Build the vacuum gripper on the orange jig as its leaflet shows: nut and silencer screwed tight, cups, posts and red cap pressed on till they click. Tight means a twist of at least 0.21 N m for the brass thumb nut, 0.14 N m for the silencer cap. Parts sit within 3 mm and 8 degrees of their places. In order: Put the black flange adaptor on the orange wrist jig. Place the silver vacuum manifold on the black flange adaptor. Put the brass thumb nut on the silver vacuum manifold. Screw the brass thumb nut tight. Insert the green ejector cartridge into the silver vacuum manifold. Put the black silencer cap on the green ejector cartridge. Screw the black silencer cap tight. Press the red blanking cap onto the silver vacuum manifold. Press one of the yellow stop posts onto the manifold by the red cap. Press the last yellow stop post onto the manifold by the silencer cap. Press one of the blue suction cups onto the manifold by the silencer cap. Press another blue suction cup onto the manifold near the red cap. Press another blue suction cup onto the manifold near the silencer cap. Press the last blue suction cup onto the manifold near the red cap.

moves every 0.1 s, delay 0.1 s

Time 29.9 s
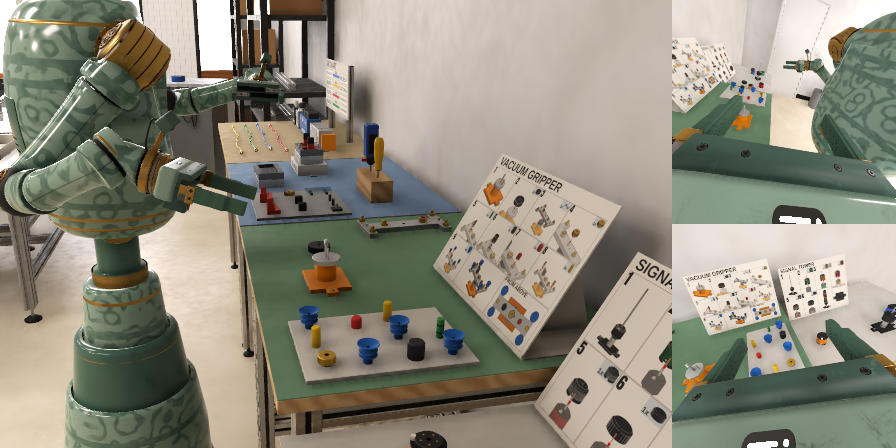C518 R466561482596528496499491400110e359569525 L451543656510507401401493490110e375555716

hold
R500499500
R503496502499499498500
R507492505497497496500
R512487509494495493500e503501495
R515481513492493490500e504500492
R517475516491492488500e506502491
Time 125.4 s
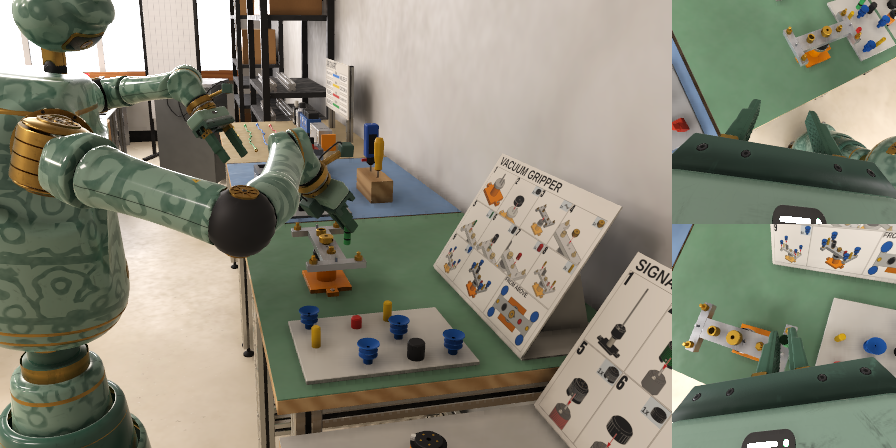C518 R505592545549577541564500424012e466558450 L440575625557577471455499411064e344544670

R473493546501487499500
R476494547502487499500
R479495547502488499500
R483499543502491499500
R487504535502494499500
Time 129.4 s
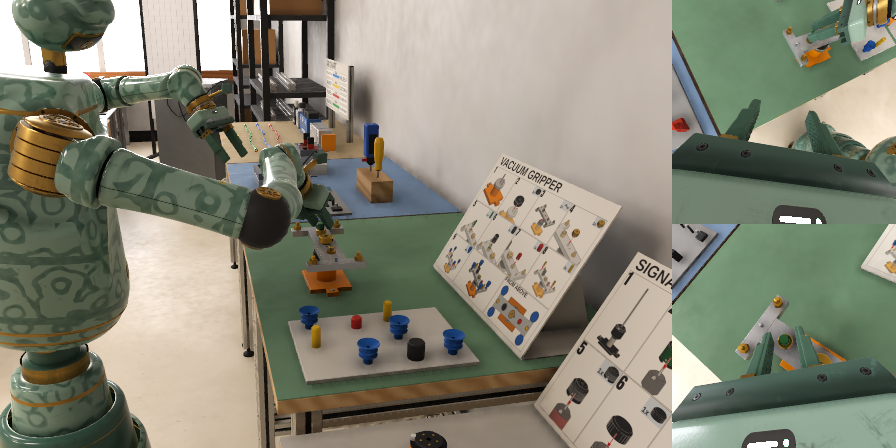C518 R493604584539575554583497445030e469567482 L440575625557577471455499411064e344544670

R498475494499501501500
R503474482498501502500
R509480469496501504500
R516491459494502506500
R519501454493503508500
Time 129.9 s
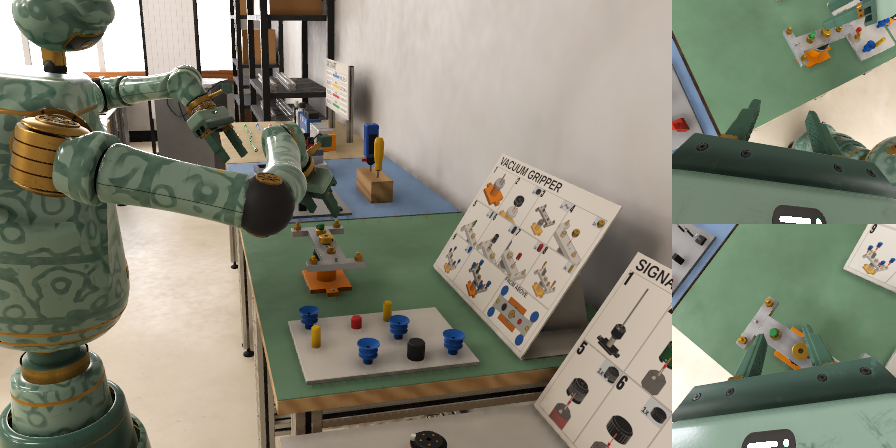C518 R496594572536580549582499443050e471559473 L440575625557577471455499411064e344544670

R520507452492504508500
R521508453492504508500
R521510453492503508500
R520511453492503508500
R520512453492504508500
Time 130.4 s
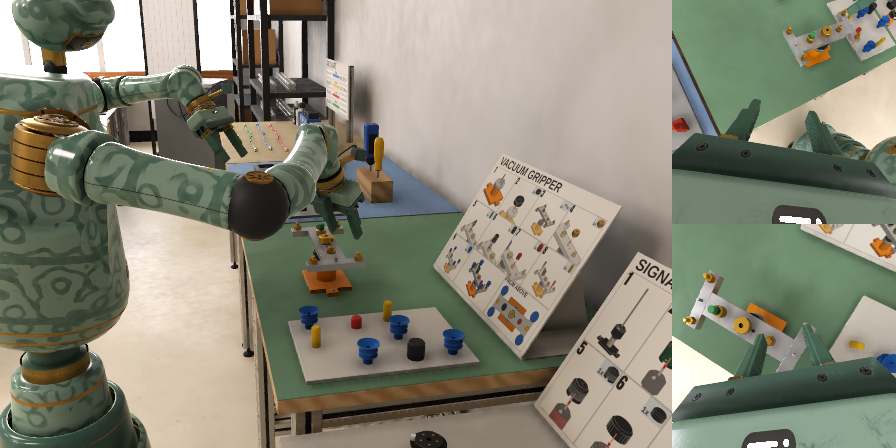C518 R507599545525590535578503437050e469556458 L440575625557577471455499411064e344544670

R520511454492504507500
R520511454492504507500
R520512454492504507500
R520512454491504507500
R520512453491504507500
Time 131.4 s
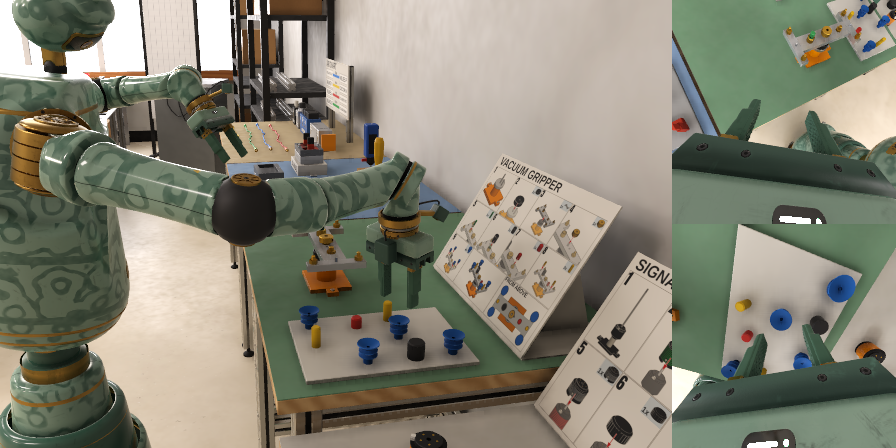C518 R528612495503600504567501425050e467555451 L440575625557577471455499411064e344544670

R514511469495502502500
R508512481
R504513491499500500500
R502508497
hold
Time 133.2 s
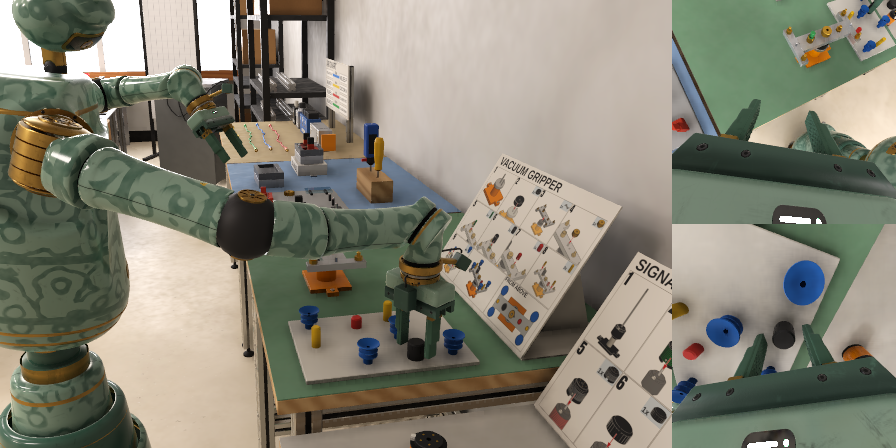C518 R532627485500600500565500424050e467561455 L440575625557577471455499411064e344544670

hold
hold
R500499499500500500460
R500499499500500500460
R499499500500500499464
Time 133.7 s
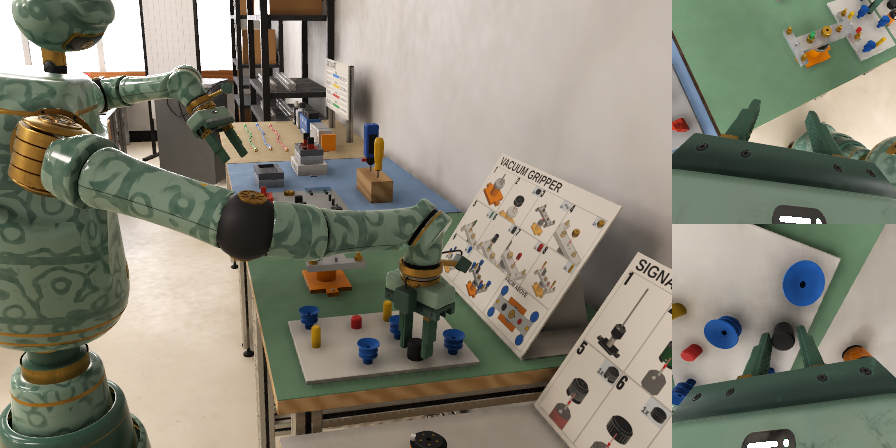C518 R532627485500600500565500424028e467562455 L440575625557577471455499411064e344544670

hold
hold
hold
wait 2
R500492500
R500482500e502489497
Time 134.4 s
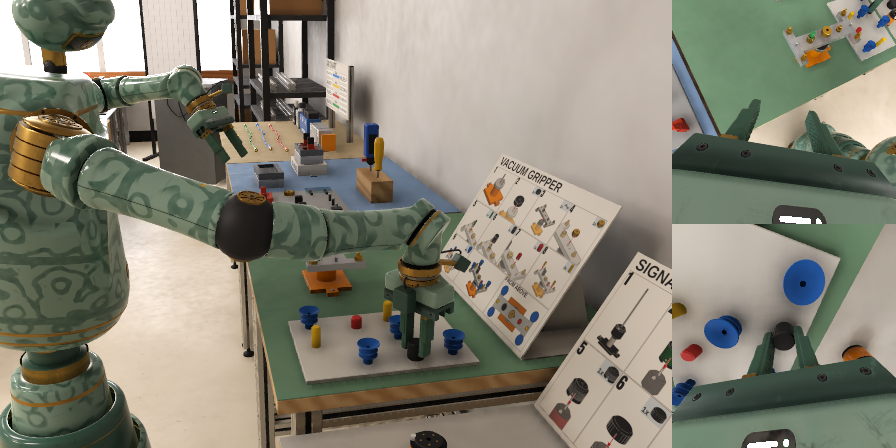C518 R532626485501600500565500424027e467561454 L440575625557577471455499411064e344544670

R500471500e502483495
R498463502
R492462516500499501500
R485466532
R479474543499498501500
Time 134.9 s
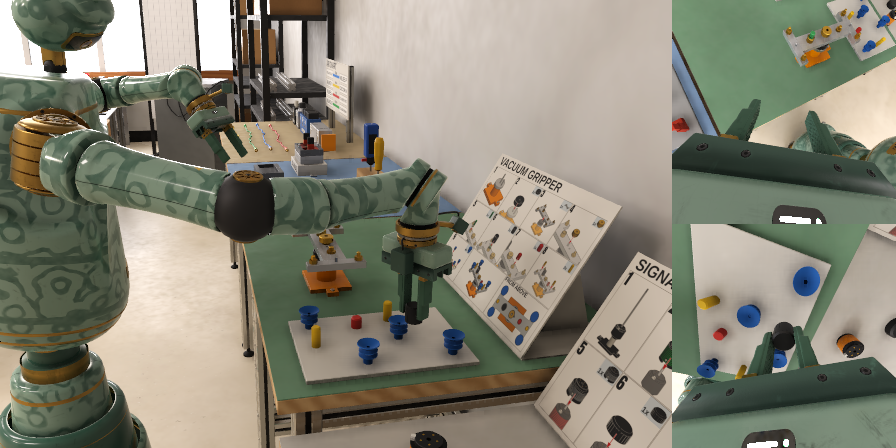C518 R530610490501600500566500425027e467554452 L440575625557577471455500411064e344544670

R477481548
R476486550500499501500
R475488551500498501500
R476489551e506490526
R476490551
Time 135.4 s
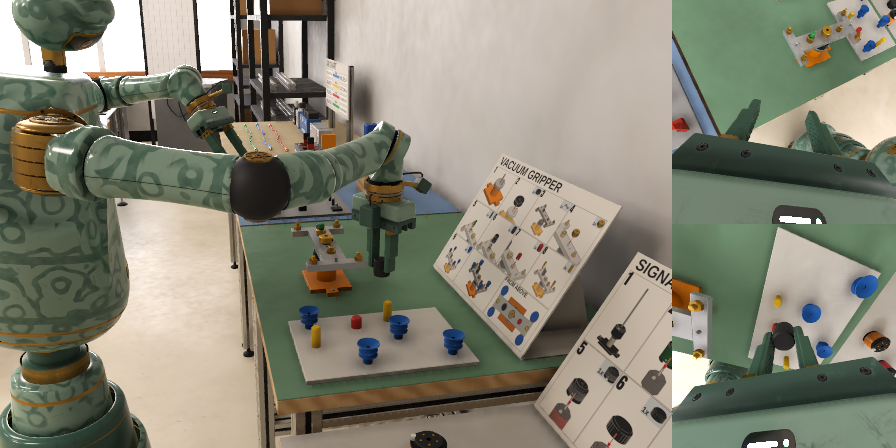C518 R518601516500600499568499427027e470549461 L440575625557577471455499411064e344544670

R476490551500498500500
R475490551
R476491550
R476491550501499501500
R476491551501498501500
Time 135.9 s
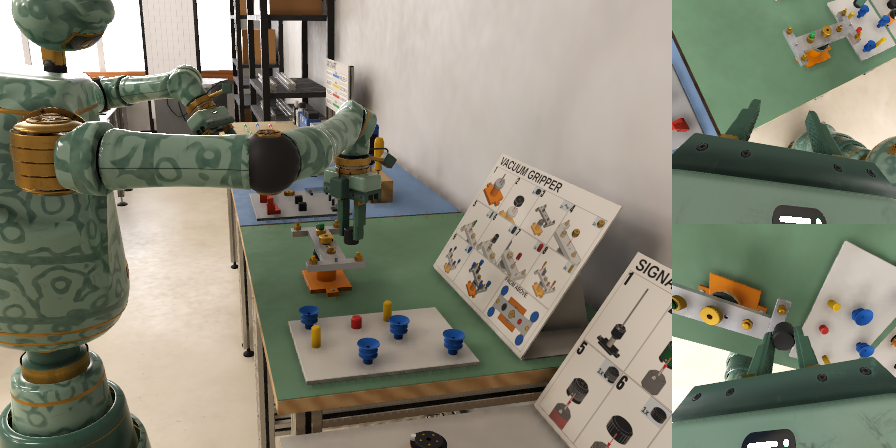C518 R505595547500600499570499428027e473544483 L440575625557577471455499411064e344544670

R476491551500498500500
R476492550
R476494549500499500500
R479497543501498500500e487495539
R483500536
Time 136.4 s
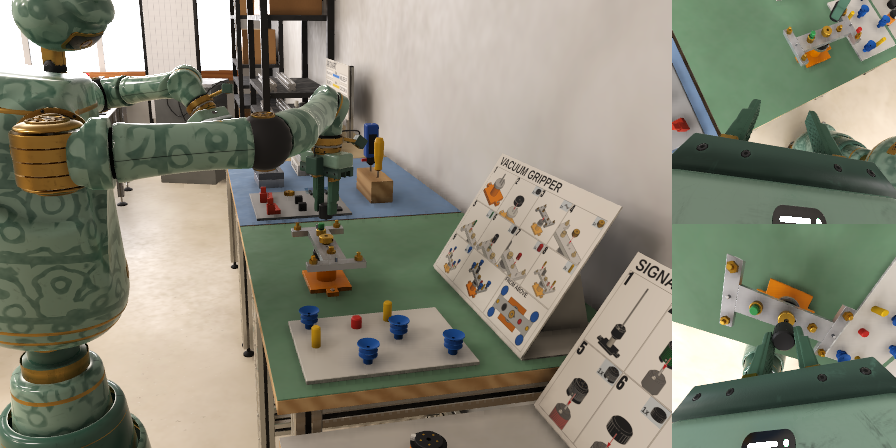C518 R493592574500600498572499430027e467541507 L440575625557577471455499411064e344544670

R490507521
R495512508
R499509501
hold
R500500500
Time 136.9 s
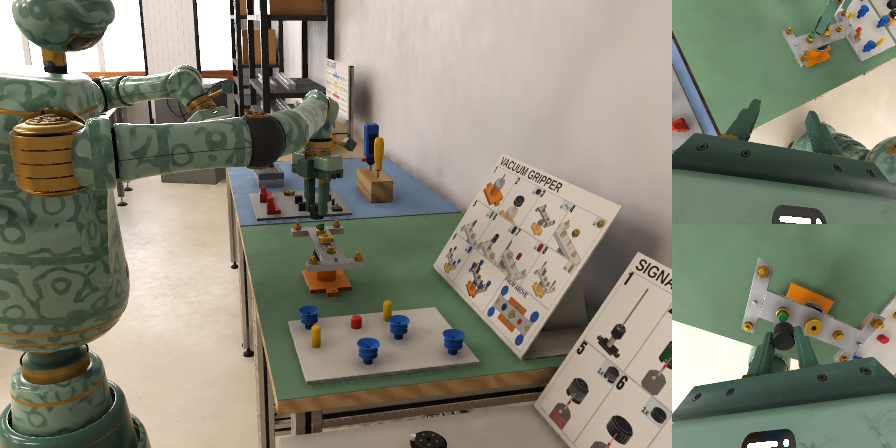C518 R490596580500600499572499431027e465543513 L440575625557577471455499411064e344544670

hold
hold
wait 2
R503502503
R507505506501500499500
R506506505
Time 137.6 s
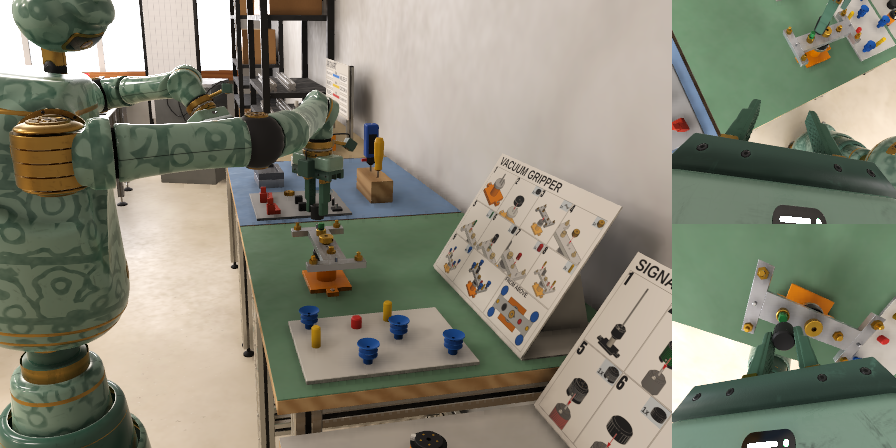C518 R491596581500600499572499431027e465544514 L440575625557577471455499411064e344544670

R503506502
R500506500
R499506500
R499506500
R500506500
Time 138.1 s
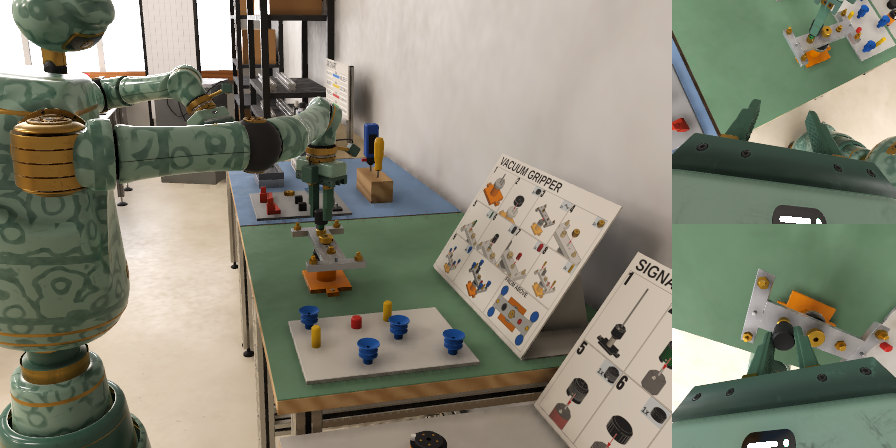C518 R492600582501600500572499431027e464546516 L440575625557577471455499411064e344544670

R500506500
R500506500
R499506499
R499505499
hold
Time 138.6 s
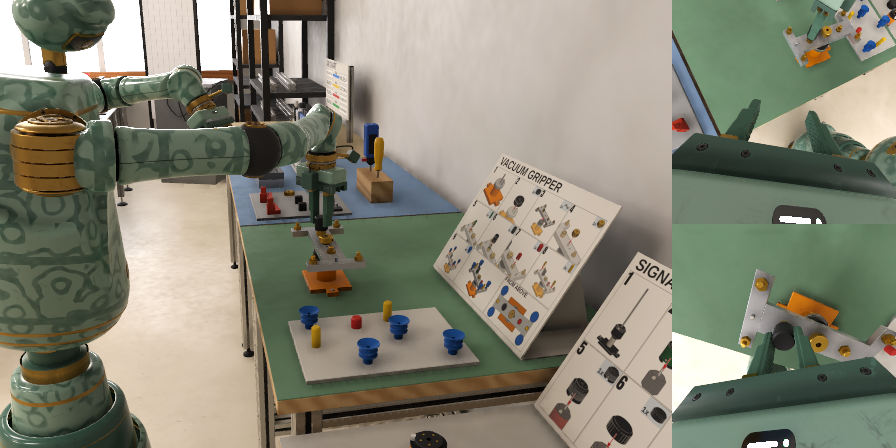C518 R493604582501600500572499431027e463548516 L440575625557577471455499411064e344544670

hold
R500502500500523500500
R500502500500546501500
R500502500500555501500e500491501
R500502500500556501500
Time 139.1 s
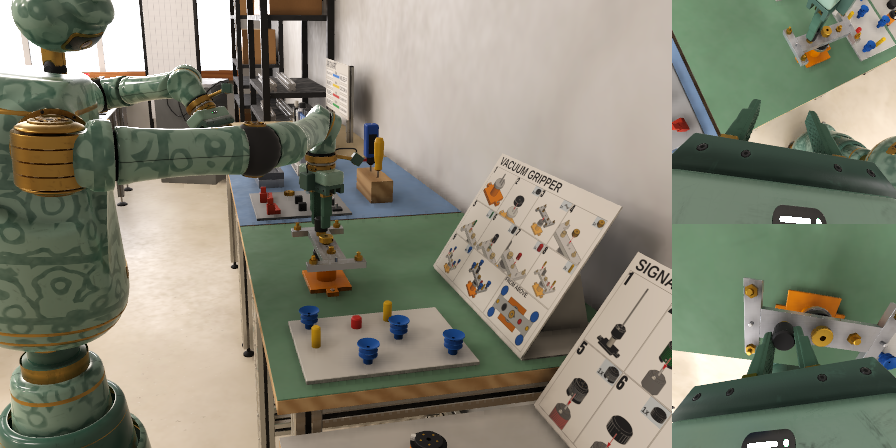C518 R492604582501600500546500411027e463547516 L440575625557577471455500411064e344544670

R500502500500555501500
R500502500500555501500
R500502500500555501500
R500502500500555502500e499492503
R500502500500555502500
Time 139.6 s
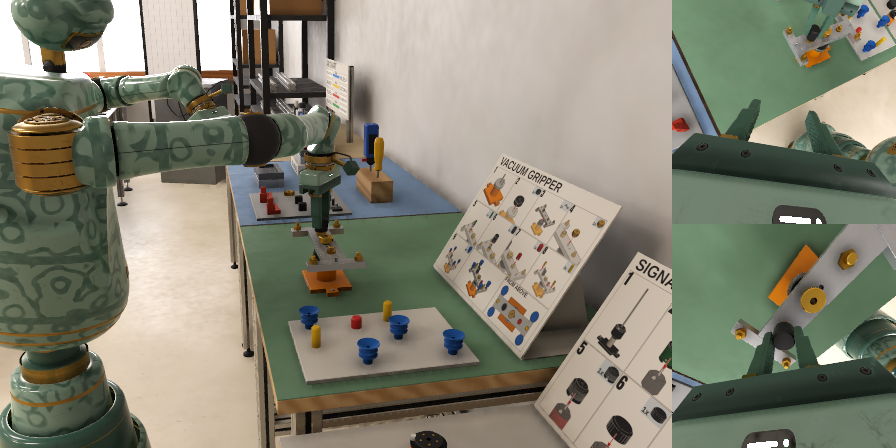C518 R493604582502600500446501416027e463543516 L440575625557577471455499411064e344544670

R500502500500555501500
R500502499499555501500
R500502499500555502500e499493504
R500502499500555502500
R500503499500555502500
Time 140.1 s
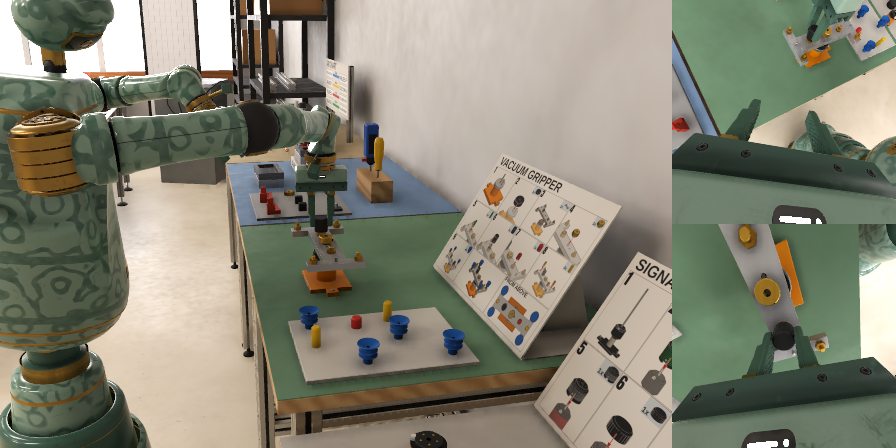C518 R493604582502600500400502503027e463538517 L440575625557577471455499411064e344544670

R499503499500555502500
R499503499500555502500
R499503499500556502500e500501501
R499503499500556502500
R499502499500555501500e501504499
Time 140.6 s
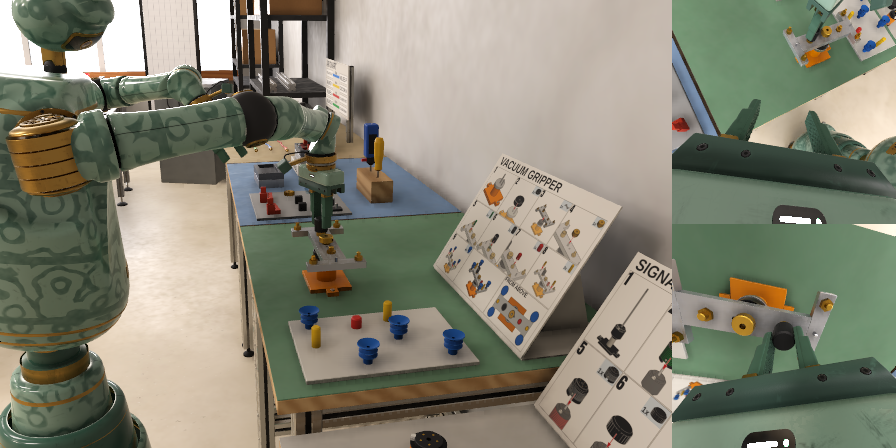C518 R493604582502600500461501592027e462535518 L440575625557577471455499411064e344544670

R499502499500555501500
R499502499500555501500e500502499
R499503499500555501500
R499502499500556501500
R498503499500551501500e500499500
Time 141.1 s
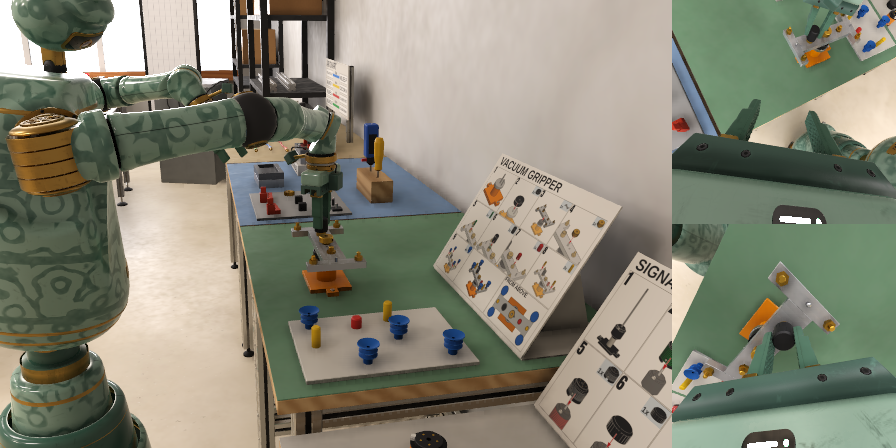C518 R493604582502600499551500586027e462535518 L440575625557577471455500411064e344544670

R498502499500532501500
R499502499500512501500
hold
hold
R500500500500500500500
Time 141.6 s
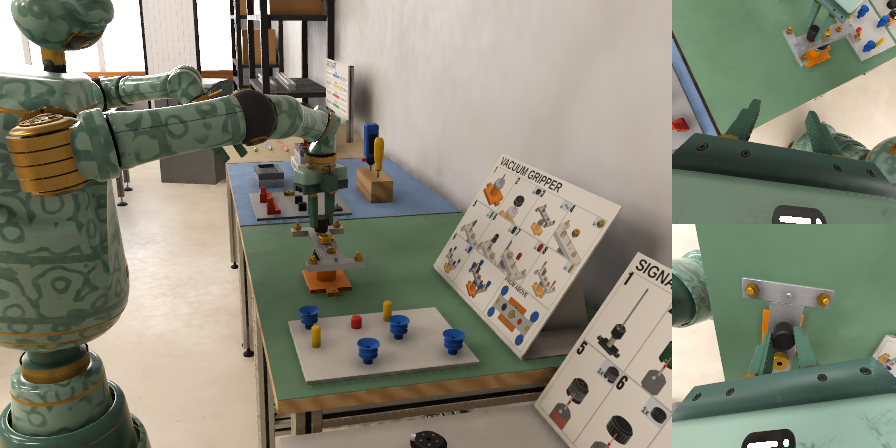C518 R493604582502600499585499552027e461535518 L440575625557577471455499411064e344544670

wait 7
R500500500500500500515
R499500500500500500512
R499502499500500501500
R499501499500486501500
R499500500500465500500
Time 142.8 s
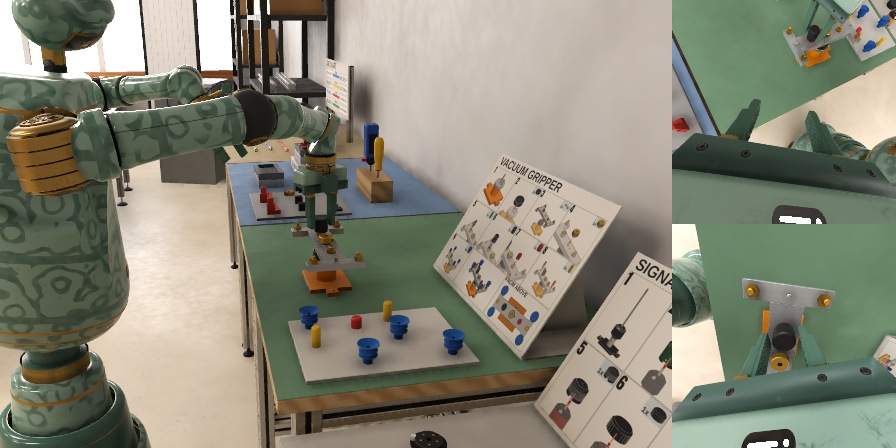C518 R493604582501600499585499552039e461535519 L440575625557577471455499411064e344544670

R499500500500452500500
R500500499500449500500
R500499499500449500500
R499499500500448500500e500504499
R500499500500449500500
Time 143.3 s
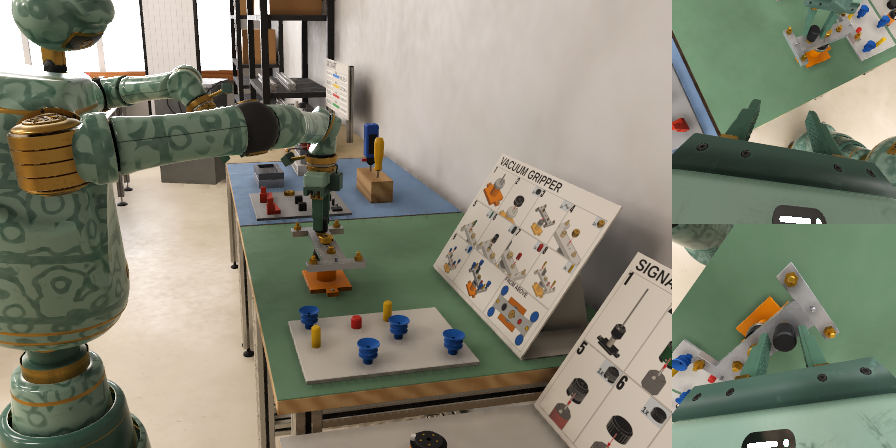C518 R493605582501600499519501598039e463539517 L440575625557577471455499411064e344544670

R500499500500449500500
R500500499500448500500
R500500499500448499500
R500500500500449499500
R500499500500448499500
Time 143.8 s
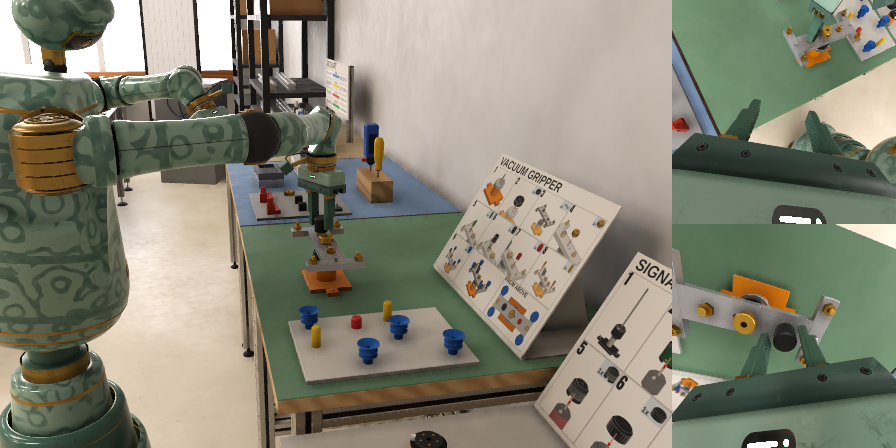C518 R493604582502600499422502563039e463544517 L440575625557577471455499411064e344544670

R500499500500448500500
R500499500500449500500e500504500
R499500500500448499500
R500499500500449499500
R500499500500449500500
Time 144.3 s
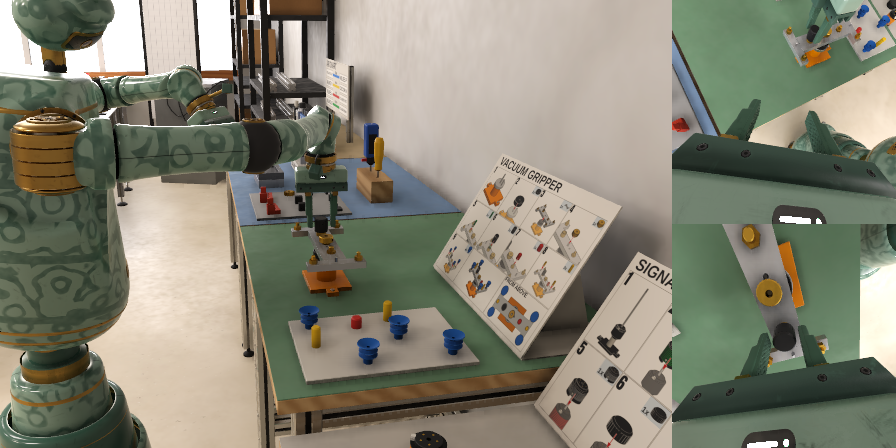C518 R493604582502600499402502480039e463547516 L440575625557577471455499411064e344544670

R499500500500448499500
R500499500500448499500
R500499499500449499500e501503500
R499499500500449499500
R499499500500448500500
